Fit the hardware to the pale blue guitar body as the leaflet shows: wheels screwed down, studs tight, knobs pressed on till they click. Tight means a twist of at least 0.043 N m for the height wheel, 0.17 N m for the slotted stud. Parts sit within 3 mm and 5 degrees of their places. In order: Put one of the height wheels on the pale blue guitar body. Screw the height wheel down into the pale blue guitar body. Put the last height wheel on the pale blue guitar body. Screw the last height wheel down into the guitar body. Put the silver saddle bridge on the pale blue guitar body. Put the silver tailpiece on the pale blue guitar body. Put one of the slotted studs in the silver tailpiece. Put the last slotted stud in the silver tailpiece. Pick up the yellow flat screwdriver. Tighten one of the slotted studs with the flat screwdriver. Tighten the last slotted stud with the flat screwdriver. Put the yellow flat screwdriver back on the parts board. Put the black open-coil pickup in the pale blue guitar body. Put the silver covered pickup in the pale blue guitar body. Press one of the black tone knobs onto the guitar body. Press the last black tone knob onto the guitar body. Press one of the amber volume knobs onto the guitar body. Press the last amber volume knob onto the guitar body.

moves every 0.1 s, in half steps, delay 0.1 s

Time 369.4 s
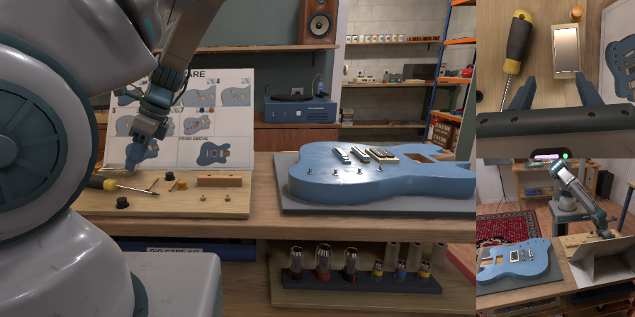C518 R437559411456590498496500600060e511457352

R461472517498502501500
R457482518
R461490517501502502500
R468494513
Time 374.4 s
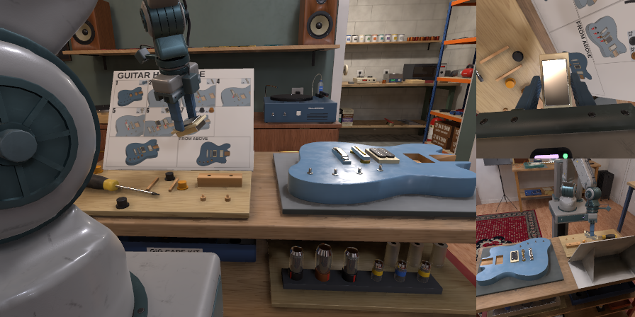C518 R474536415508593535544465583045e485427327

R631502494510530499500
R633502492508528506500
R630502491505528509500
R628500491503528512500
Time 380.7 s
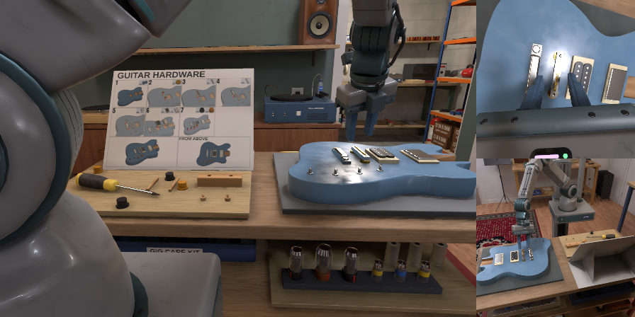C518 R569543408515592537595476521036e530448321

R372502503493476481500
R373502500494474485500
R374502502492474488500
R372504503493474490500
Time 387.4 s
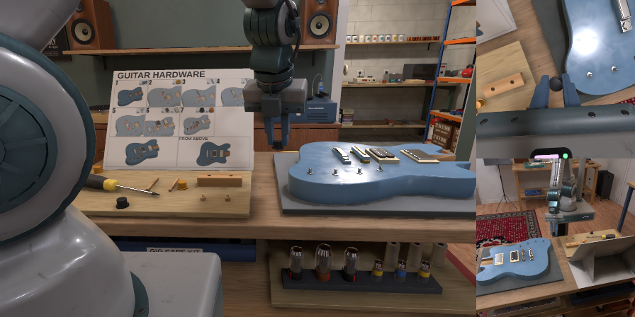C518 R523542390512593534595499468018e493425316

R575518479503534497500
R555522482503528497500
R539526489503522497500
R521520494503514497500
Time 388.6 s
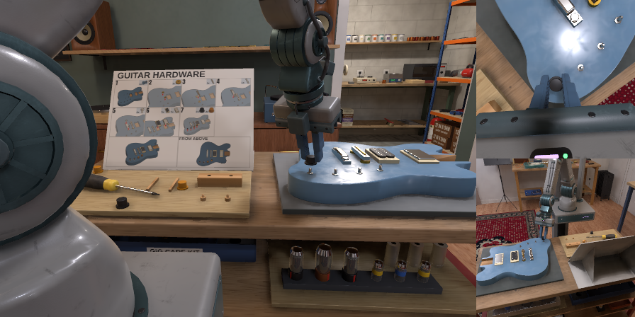C518 R540549386523592532580500440018e498429322

R504522499
R504520499
R506518498
R504514499
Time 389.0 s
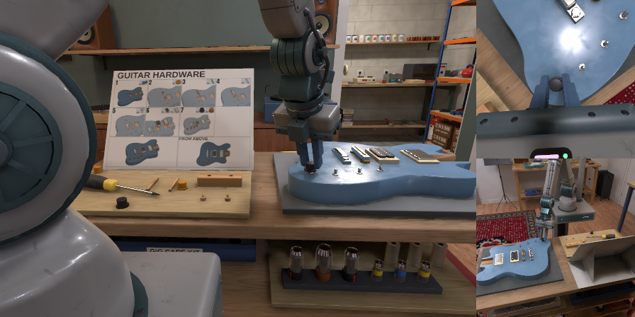C518 R540553386523592532580500440018e500430324

R504510501
R504510501
hold
R504510501
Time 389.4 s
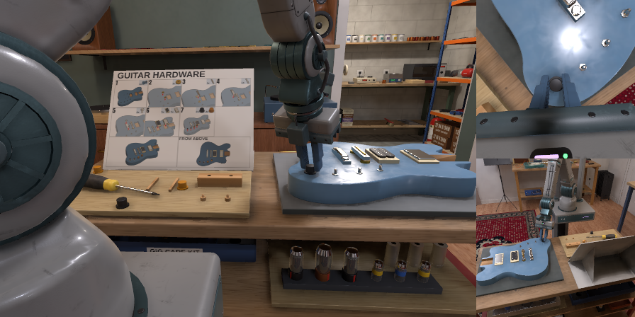C518 R540554386523592532580500440018e500431325

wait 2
R504504499
hold
R504504501500500500500
hold
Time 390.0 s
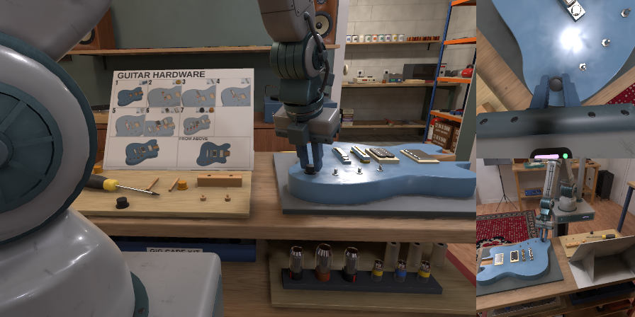C518 R540554386523592532580501440018e500431325

R504504501500500500515
R504504501500500500513
hold
hold
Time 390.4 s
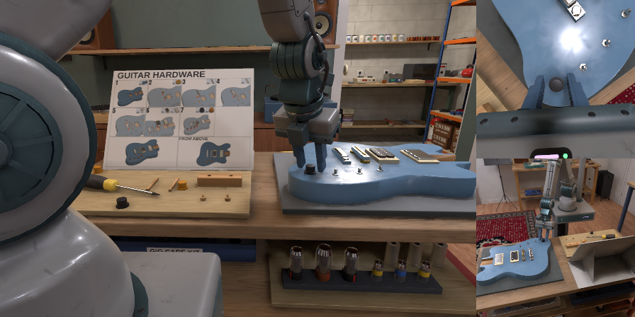C518 R540554386524592532580501440031e500431325

R505502496
hold
hold
hold
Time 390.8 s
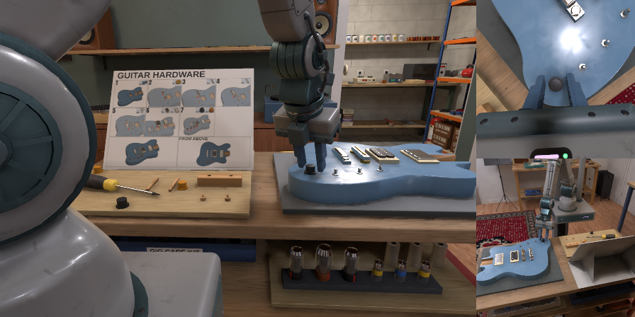C518 R540554386524592532580501440031e500431325

R502488501498498501500
R498470501498496501505
R476462496494484502500
R450468491490470501500
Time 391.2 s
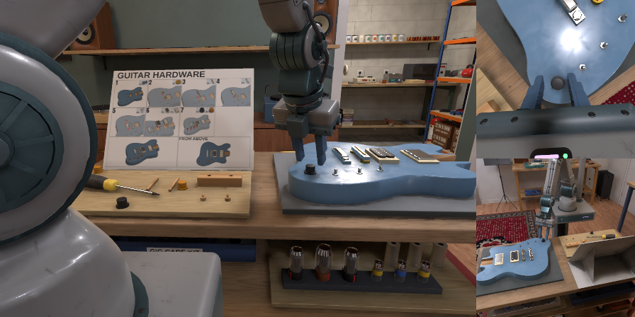C518 R539549386523592532581500441036e498429323

R424478488488456501500
R403486488490444501500
R394492486495438495500
R390496485497436488500
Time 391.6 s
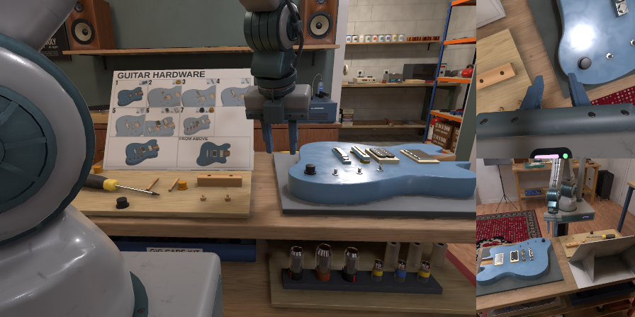C518 R521544384512594531596496472036e492424315

R389498483495436483500
R391498483496438478500
R392498485496438478500
R392496485494438479500
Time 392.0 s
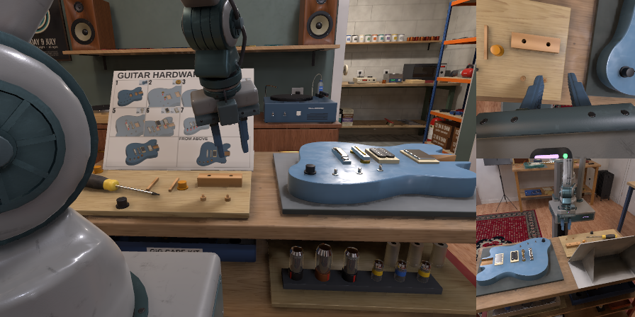C518 R496544381511593534597482518036e482420309

R392496485491436482500
R392498485489436489500
R398502483484440500500
R403506481481444514500
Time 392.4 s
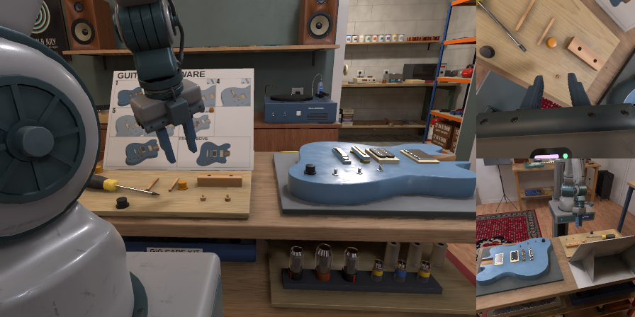C518 R472544378507594532576474560036e472419306

R408510482480444524500e519506522
R410516484482446532500
R422522489487450535500
R435530491494456531500
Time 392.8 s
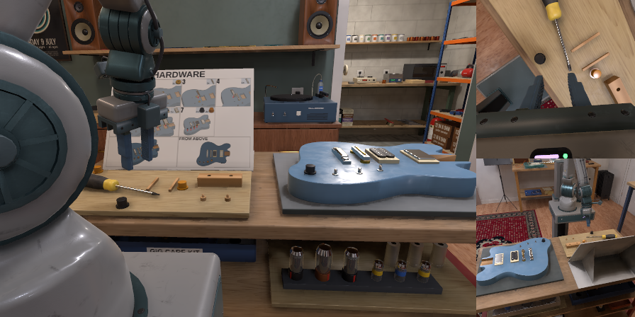C518 R452547374482597517548494587036e477420310

R457536493498464523500
R478538496500472516500
R493526498503484510500
hold
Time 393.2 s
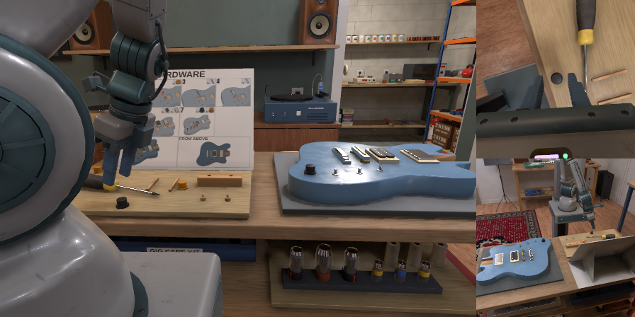C518 R443554373465593509526500597036e493427322

hold
hold
hold
hold
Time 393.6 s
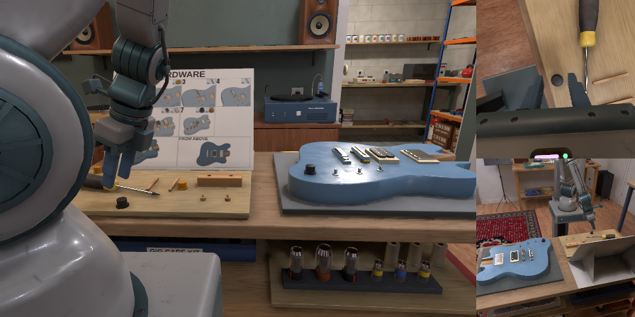C518 R443555373464593510525499597036e495428323

hold
R506500500
hold
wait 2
R504514499
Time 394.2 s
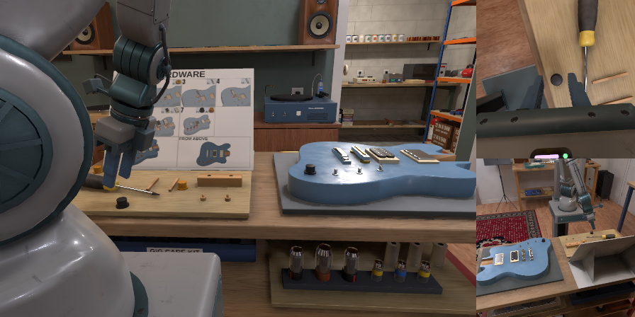C518 R443555373464593510525499597036e495428323

R502526499
R502532499
R504530499
R504526499501500502500
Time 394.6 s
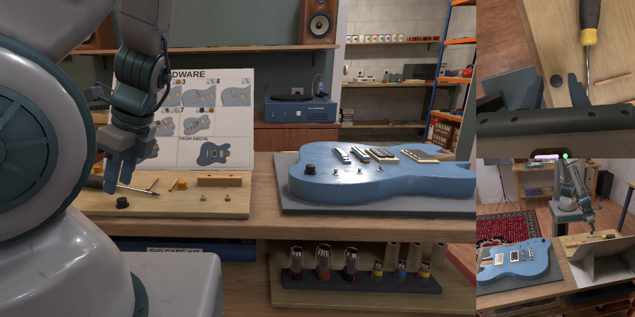C518 R443559373464593510525500597036e497431328

R504522499
R504520499
R504518499
R504514501
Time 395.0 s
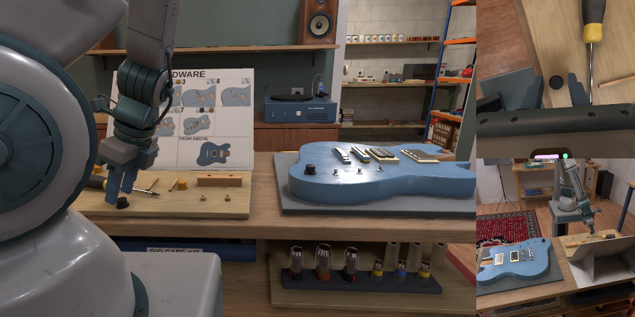C518 R443564373463592510525500597036e499434332

R504508501
R504504499
hold
R504502499500500500477
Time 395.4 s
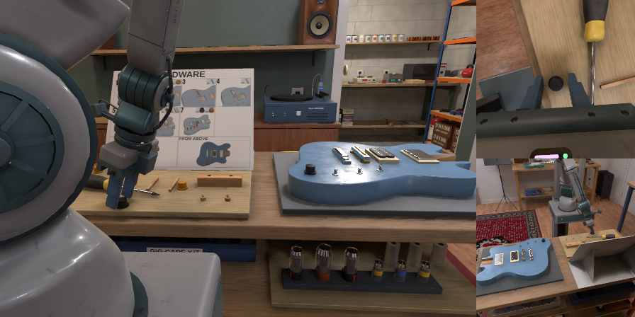C518 R443565373463592510525500597036e500435334

hold
hold
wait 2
R504502499498500501495
hold
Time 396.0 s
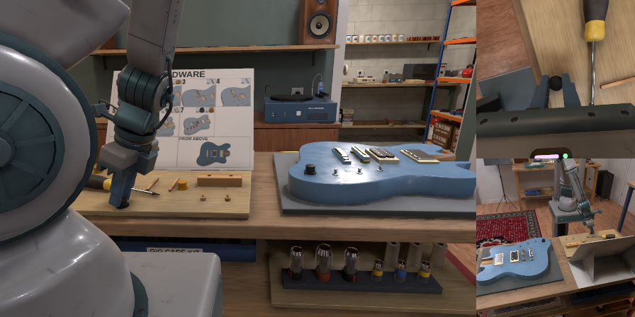C518 R443565373463592510525499597018e500435334

hold
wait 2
R504482499
R506458500499502498500
R510438499498514494500
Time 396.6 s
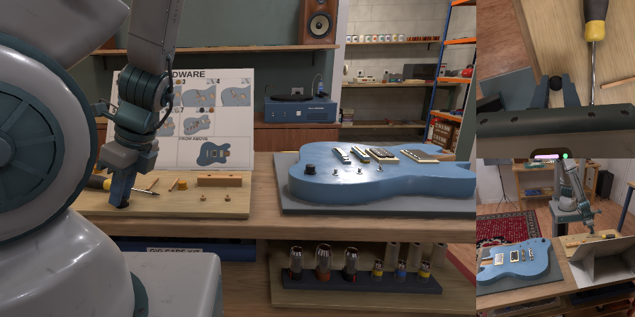C518 R443564373463592510525500597018e499434333

R521430500496530487500
R549432503500544477500
R577436508506550469500
R600450509512554468500
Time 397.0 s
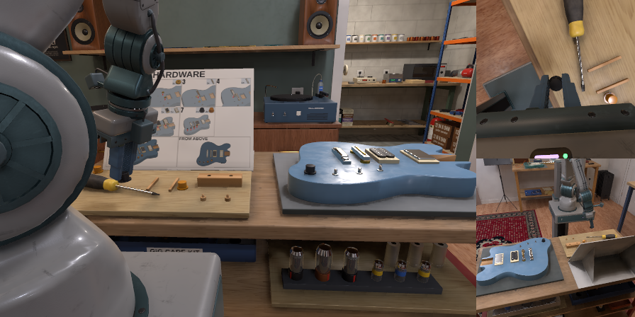C518 R447550374475596515543497590018e484423316

R613464510516556469500
R625478511519560478500
R634486512519560486500
R638492509513560501504
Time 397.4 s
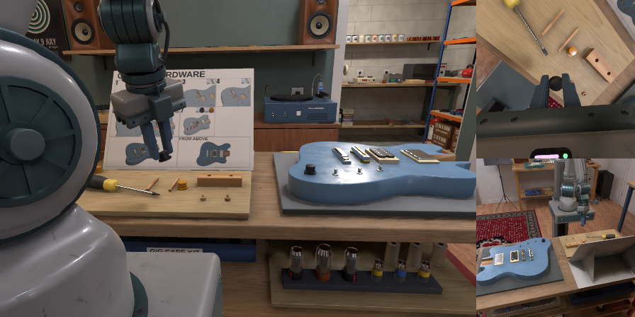C518 R469542377504595530574477563018e471418303

R637496507510560514500
R637500505508560521500
R635500506506558523500
R633500507505558524500
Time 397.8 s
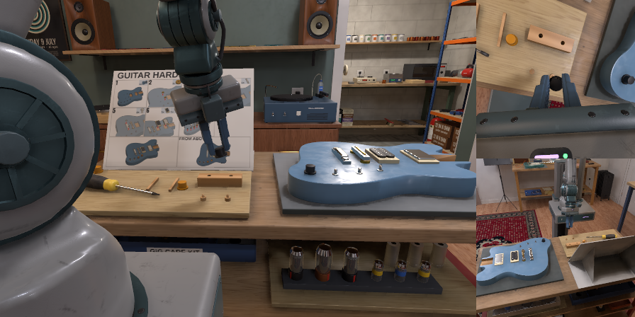C518 R496542379513593534595479523018e478419306

R631502507504560522500
R626504506501558518500
R622506505500556515500
R614506506500552508500
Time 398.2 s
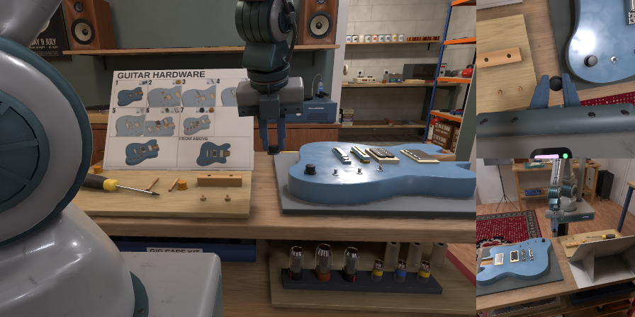C518 R523542381511594531598495480018e491423311

R601508505502548501500
R588510504505542496500
R576514504507536496500
R559520504507530496500
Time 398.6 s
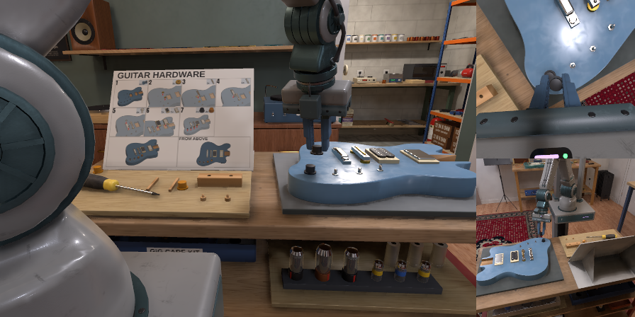C518 R544543383519594528585499447018e498427318

R542526503506524498500
R523520502504514499500
hold
hold
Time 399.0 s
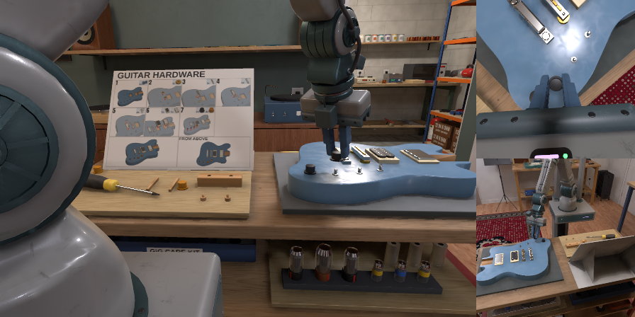C518 R553547384525593528575500433018e502430322

hold
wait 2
R504504499
R502506499
hold
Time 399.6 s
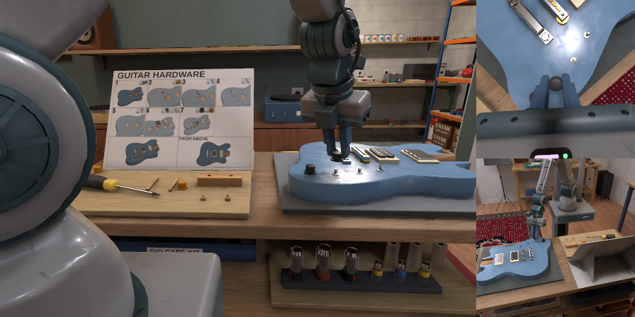C518 R553547384525592529574500433018e501430323

hold
hold
R506510498
R506516498
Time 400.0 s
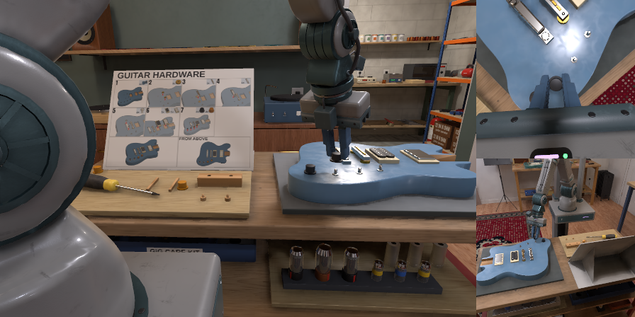C518 R552547384525592529574500433018e501430323

R504518499
R504518499
R504520499
R504524499
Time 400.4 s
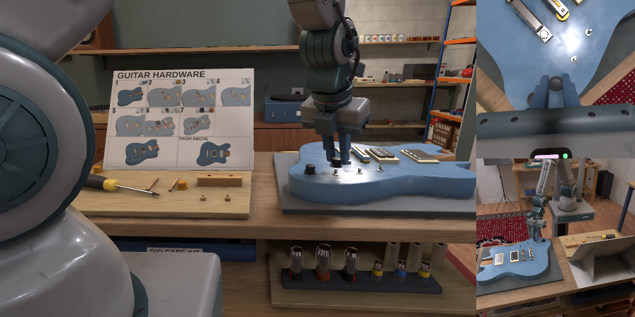C518 R552550383525592529574500433018e503431324

R504522499
R504516499
R504512499
R504510499
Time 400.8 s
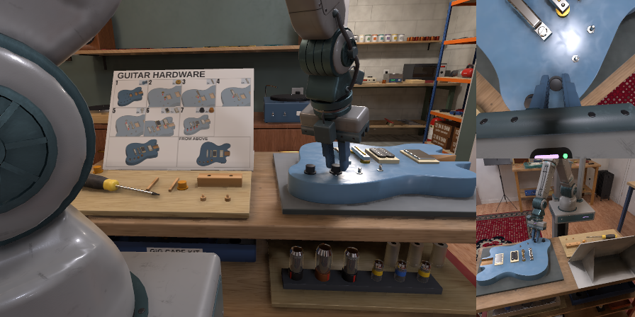C518 R552553383525592529574500433018e505433325

R504510499
hold
R504510499498500501500
hold
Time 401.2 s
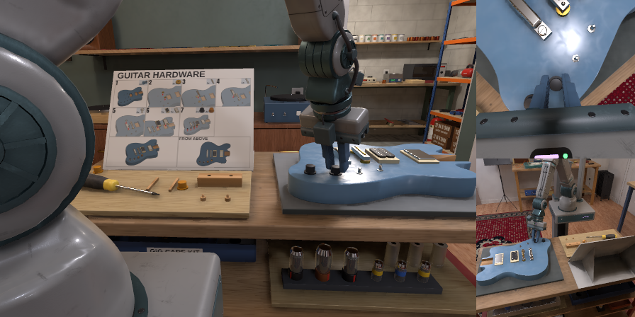C518 R552554383525592529574500433018e505433325

hold
R504504499500500500500
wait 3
R504504499500500500514
R504504499500500500513
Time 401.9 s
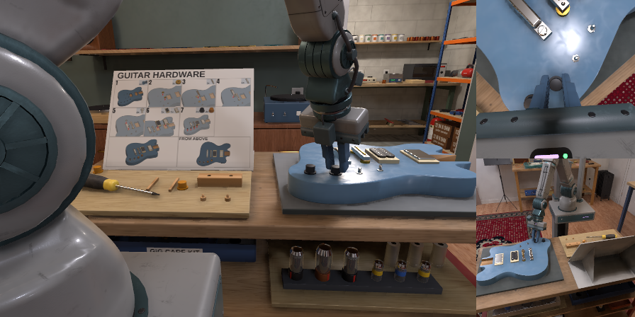C518 R552554383526592529574500433018e505433325

hold
hold
hold
hold
R504486499498500501500
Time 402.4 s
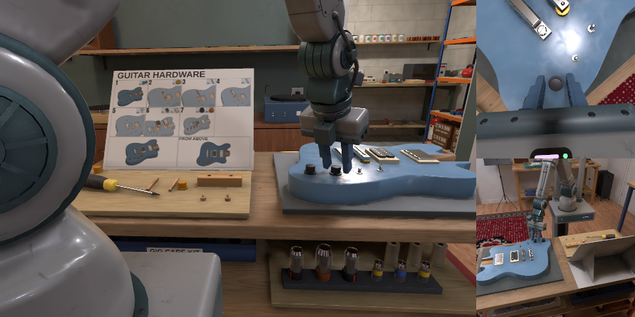C518 R552554383526592529574500433031e505433325

R498470501498500501505
R478462504500504500500
R452468507501508504500
R429476512505510509500
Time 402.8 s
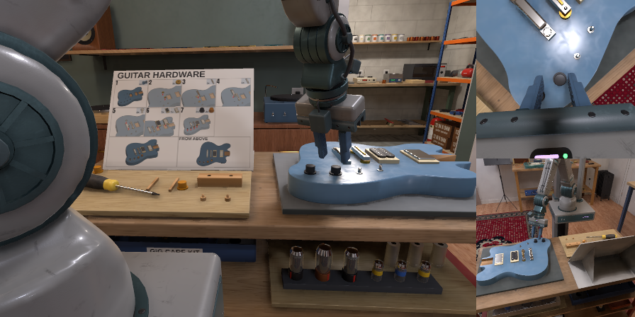C518 R549547384526592528573500432036e500430324

R412486512508512512500
R396494515511514518500
R387500519514516519500
R385504518511516516500
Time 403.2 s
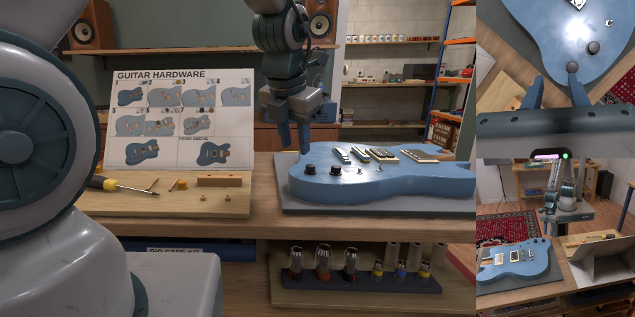C518 R528544387519593532565512425036e490425320

R386506517506518513500
R386504517503518510500e412486496
R391504518502518506500e414490497
R411506515498516501500e416496503
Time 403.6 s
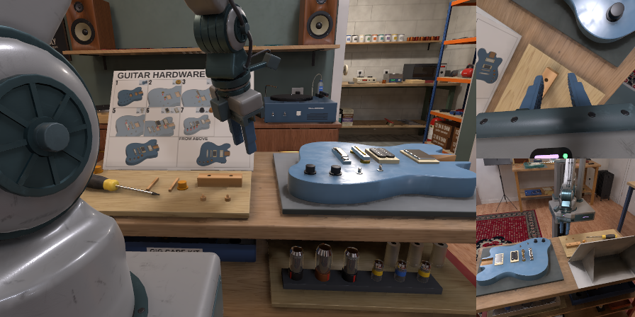C518 R502544391516593534554520418036e478423319

R428508510495516495500e417502509
R436508510492516492500e422504511
R434512508487516489500e417512521
R432518509483518484500
